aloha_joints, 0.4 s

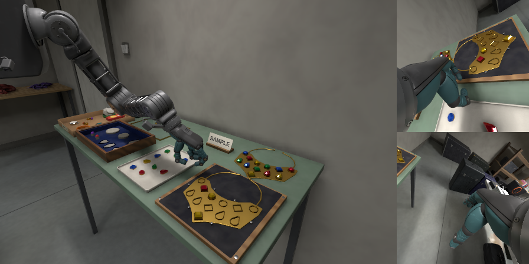R joints 23 -4 -56 120 -15 -115 49, 383 70 203, 0 0 -100, 100 0 0, 96, tips 15 -12 123, 21 106 124, 4 106 125, -13 107 122. L joints -12 27 20 108 5 -75 41, 430 545 37, 0 0 -100, -65 -76 0, 14, tips 17 -26 106, 17 -68 107, 7 -43 74, -10 -40 66. Torso joints 440. Base. Camera 948 322 394, -83 40 -39, 44 90 -2
[-0.203, 0.463, 0.351, 1.878, 0.096, -1.305, 0.708, 0.15, 0.017, -0.026, 0.106, 0.017, -0.068, 0.107, 0.007, -0.043, 0.074, -0.010, -0.040, 0.066, 0.407, -0.068, -0.985, 2.098, -0.259, -2.007, 0.856, 1.00, 0.015, -0.012, 0.123, 0.021, 0.106, 0.124, 0.004, 0.106, 0.125, -0.013, 0.107, 0.122, 0.440, 0.000, 0.000, 0.000]

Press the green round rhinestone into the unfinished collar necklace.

[-0.496, 0.386, 0.514, 2.084, 0.175, -1.238, 0.651, 0.15, 0.017, -0.026, 0.105, 0.017, -0.067, 0.107, 0.007, -0.043, 0.074, -0.010, -0.040, 0.065, 0.407, -0.067, -0.986, 2.097, -0.260, -2.006, 0.857, 1.00, 0.015, -0.012, 0.123, 0.021, 0.106, 0.124, 0.004, 0.106, 0.125, -0.013, 0.107, 0.122, 0.440, 0.000, 0.000, 0.000]
